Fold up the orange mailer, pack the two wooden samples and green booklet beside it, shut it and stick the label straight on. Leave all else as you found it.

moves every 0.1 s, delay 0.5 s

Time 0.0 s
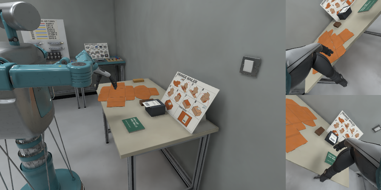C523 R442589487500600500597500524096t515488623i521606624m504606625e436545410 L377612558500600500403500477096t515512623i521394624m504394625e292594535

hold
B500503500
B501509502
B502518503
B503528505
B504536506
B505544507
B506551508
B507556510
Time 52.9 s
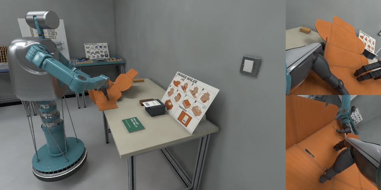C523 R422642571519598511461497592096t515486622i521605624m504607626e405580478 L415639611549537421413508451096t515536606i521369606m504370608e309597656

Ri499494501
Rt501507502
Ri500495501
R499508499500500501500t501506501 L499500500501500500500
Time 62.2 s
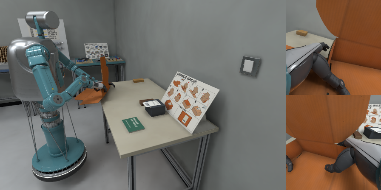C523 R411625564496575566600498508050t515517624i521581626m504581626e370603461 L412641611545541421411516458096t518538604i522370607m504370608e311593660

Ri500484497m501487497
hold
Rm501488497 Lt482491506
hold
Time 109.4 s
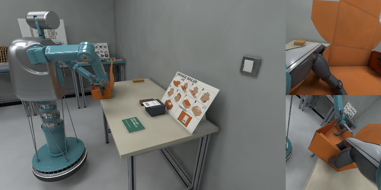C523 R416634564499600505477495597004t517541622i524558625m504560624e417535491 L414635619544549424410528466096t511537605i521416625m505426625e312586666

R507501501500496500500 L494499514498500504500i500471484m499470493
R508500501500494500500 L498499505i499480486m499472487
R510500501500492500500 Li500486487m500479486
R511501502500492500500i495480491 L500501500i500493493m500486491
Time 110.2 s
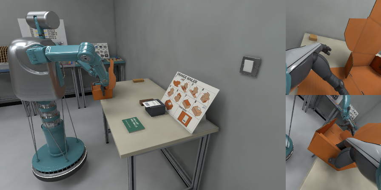C523 R419634564498600505468495595003t517541622i524558625m505560623e417536492 L404632641534547419406509466096t515537606i521373610m504378614e311568676

hold
hold
hold
hold
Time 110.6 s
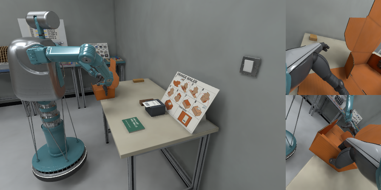C523 R423635565497600505459495591003t513541622i516559625m504560623e417540493 L404632641534547419406509466096t515536606i521370607m504370609e311568676

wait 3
Rt506522490i504481492
Rt506520491i504482493m500494497 Le496504499
Rt505518492i502484494m500495498 L499500499e493508498
Rt502518492i498485494 L499500500e493509498
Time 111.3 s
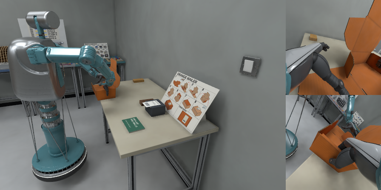C523 R424635565497600505457495590003t513541622i516559625m504560623e417540494 L404632641534547419406509466096t515536606i521370607m504370608e311568676

Ri498486494m500496498 L496498499500499500500t500495504i500505504m500505504e488507499
Rt502517493 L488493496501496500500t500489509i500511509m500511509e477502502
Rt502516493 L481489492502494501500t500489509i500512510m500512510e468498503
Ri499486495 L479487491503493501500t500491507i500511509m500512509
L480488491503494501500t500494504i500512508m500512508
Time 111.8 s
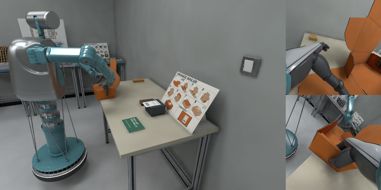C523 R424634565497600505457495590004t516541622i522559625m504560623e417540494 L403632641534547419406509466096t515536606i521370607m504370608e309570675

Rt502516494 L481489490502494501500t500495502i500514507m500513506
L482488489503494501500t500496502i500515506m500513504
L485486479507497500500t500495503i500512503m500512502
L489484468511501498500t500493504i500508501m500510501
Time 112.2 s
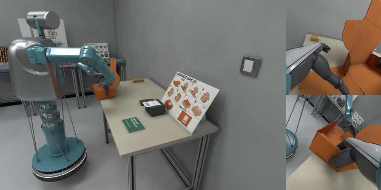C523 R424634565497600505457495590004t516540622i521559625m504560623e417540494 L398629639538549422408509461096t515526615i521381616m504381618e297570676

L498485463513504497500t500492504i500509500m500512500
L506488461514507496500t500489504i500512500m500512500
L512491458515509495500t500486503i500512500m500512500
R499501501 L513492456515509494500t500486503i500511500m500510500
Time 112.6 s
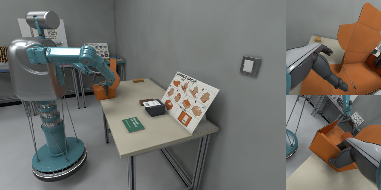C523 R424634565497600505457495590004t516540623i521559625m504560623e417540494 L390623632544555429412510454096t515519620i521400625m504398625e283575672

L513492457515509494500t499491501i500505500m500505500
L511491458515510495500t499491500i500503500m500503500
L510492459515510495500t500490500
L508494459515510495500t500491499
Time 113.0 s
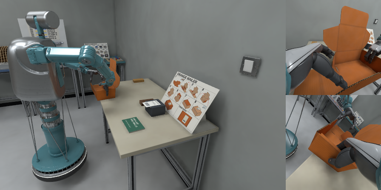C523 R424634564497600505457495590004t516540623i521558625m504560623e417540494 L391618617540567438409523466081t516509624i521413625m504413625e283585666

L506496460515510496500t500491500
L504496461515510496500t500498500i500504500m500502500
L504497461516510495500i500501500m500501500
L504497460515510495500t500499500
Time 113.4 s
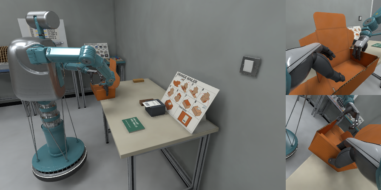C523 R424634565497600505457495590004t516540623i521558625m504560623e417540494 L395615599538577448408536485062t515496625i521419625m505419625e293594660

L504497461515509495500t500491499i500504499m500502499
L503498461515509496500t500497500i500499500m500499500
L504500462515510496500
L504504463515510496500e531503478
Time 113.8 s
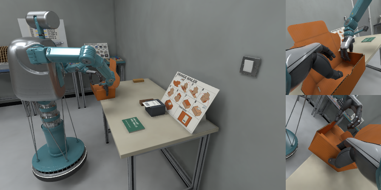C523 R424634565497600505457495590004t516540623i521558625m504560623e417540494 L398614583537584461410543507054t515490625i521421625m505420625e306601652

L504512474510507497500t500501500e519502485
L504520489
L505517500501501500500
L507509504500500500500
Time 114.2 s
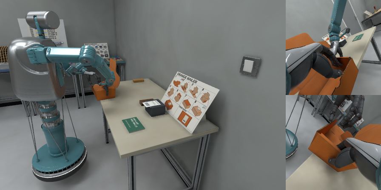C523 R424634565497600505457495590004t516540623i521558625m504560623e417540494 L399614569538589474414544526049t515485624i521422625m505421625e319605642

L510503505
L510502505
R500502500 L507505504
R500504500e500507498 L503511502
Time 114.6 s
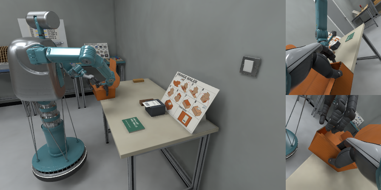C523 R424634565497600505457495590004t516540623i521559625m504560623e417540494 L401620561539590481418543538052t515487625i521420625m505419625e323606638

R500506500e500510497 L501516501t498499500
R500508500e500510498 L501516500t498498500
R500509500e500508499 L500517501t497498500
L501515501m500502501
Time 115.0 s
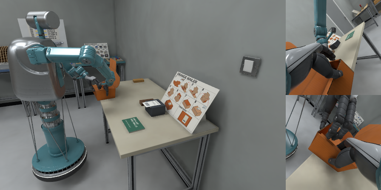C523 R424634565497600505457495590004t516540623i521559625m504560623e417540494 L405621563539590481418543538053t517488625i521420625m505419625e324605639

Lm500500502
Lt499496500i500503500
Lt499492499i500506499m500502501
Rt502516493i499488495m500497499 Lt500491499i500507500
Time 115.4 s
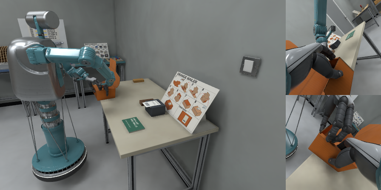C523 R424635565498600505457495590004t516540623i521558625m504560623e417543492 L405624562542589481420546538054t517487625i521420625m504418624e322606638

L502513501t499495500i500504500
Lt499496500i500504500m500503502
Lt499498500i500503500m500502502
Lt499499499
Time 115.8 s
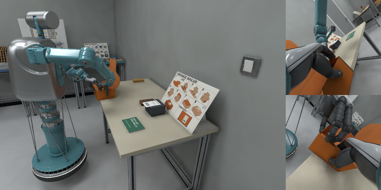C523 R424635565498600505457494590004t516540623i521558625m504559623e417543492 L404624562543588480420547538053t516486625i521420625m504416624e321606638

Rt501508497i500494498m500499500 L500507501t499495499i500505499m500503502
Rt500500501i500500501m500499500 L497497501
Rt500499500i500501500m500501500 L495488509498498505500
Rt500499500i500501500m500502500 L494481523493495506500t499496500i499505500m500504500
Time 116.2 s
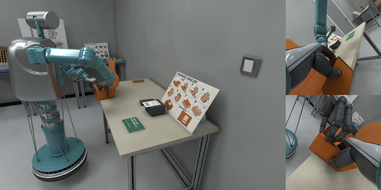C523 R424635565498600505457494590004t516540622i521558625m504559623e417543492 L404624562543588480420547538050t516483625i521421625m504416623e321606638

Rt500498499i500502499m500503500e499504497 L495483526491495505500t500496500i500504500m500503500
Rt500497500i500502500m500503500e499510492 L497492515495497503500t499505501i500498501m500504501
R500500500t500489501i500510500m500509501e498514487
R500500500t500482502i500515500m500515502e498518487 Lm500502500
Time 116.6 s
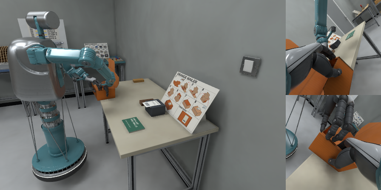C523 R424637565497600505457494590007t515538623i522560626m504560623e417544493 L403622564540590480418544536043t516480624i521425625m504419625e321606639

Re497518488 Lt500502500
Rt500490501m500506501
Rt500495500
hold
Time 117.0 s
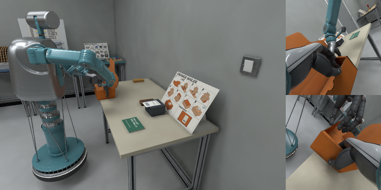C523 R424637565497600505457495590021t515531623i522567625m504568624e417547490 L402618571537590475414543529044t515483625i521424626m504423626e318603645

R500500500 L500500500
Re498511494
Re495520490 Lt500499500
Re494523489
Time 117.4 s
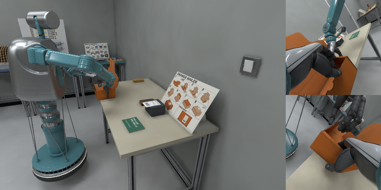C523 R424637565497600505457495590044t515518624i522577625m504577625e416552487 L402618571537590475414543529045t515484625i521424626m504424625e318603644

R500500500e493523491
Re492525492
Re491525494
Re490525495
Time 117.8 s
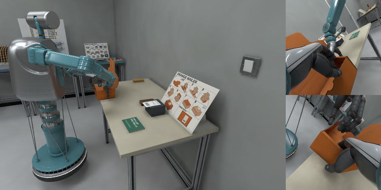C523 R424637565497600505457495590045t515517624i522577625m504577625e415556484 L402617571537590475414543529045t515484625i521424626m504424625e319603644

Re490525497
Re489526499
Re487526501
R500500501e486526503
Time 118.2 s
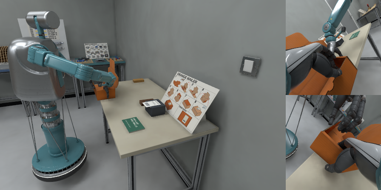C523 R424637565497600505457495590045t515517624i522577625m504577625e412566481 L402617571537590475414543529045t515483625i521424626m504424625e318603644

Re486526505
Re485526506
Re484525508
Re483524511
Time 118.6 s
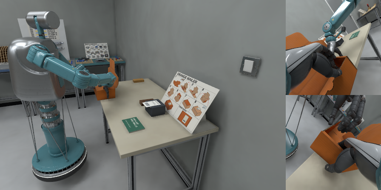C523 R424637565497600505457495590045t515517624i522577625m504577625e407576480 L402617571537590475414543529045t515483625i521424626m504424625e318603644

Re482523513
Re482522516
R500500500e482520517 L500500501
R500495500e489512512 L499499508497498501500
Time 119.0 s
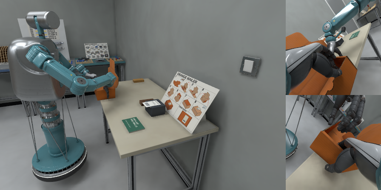C523 R424637565497600505457494590045t515517624i522577625m504577625e401587483 L402618571537590475414543529045t515483625i521424626m504424625e319604644

R500489500e497503505 L499497516494496503500
R500485500 L498497520493495504500
R500483501 L499497522492495504500
R500470501 L498496529490494505500
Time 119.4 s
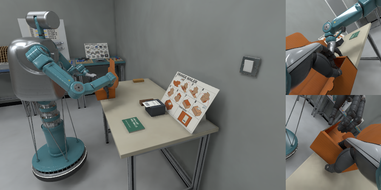C523 R424637565497600505457494590045t515517624i522577625m504577625e393596489 L402618571537590475414543529045t515483625i521424626m504424625e318603644

R500455501 L497494537487492506500
R498455504499505500500 L496493542486490507500
R496466509499511500500 L495493542485490507500
R494482513499516500500 L493495542485490507500
